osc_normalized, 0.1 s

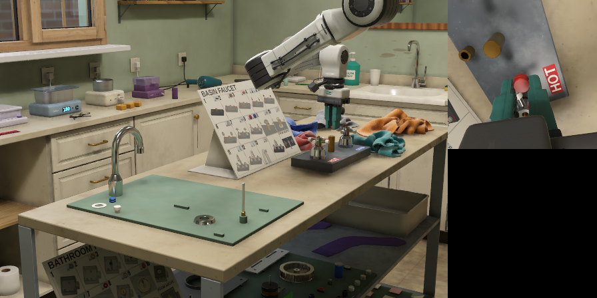R 460 -427 136, 0 0 -100, -86 51 0, 17. Base. Camera 229 1637 529, 27 -94 -23, -96 -28 0

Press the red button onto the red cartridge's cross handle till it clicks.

[0.000, 0.000, 0.000, 0.000, 0.000, 0.000, 0.82, 0.072, 0.088, 0.000]
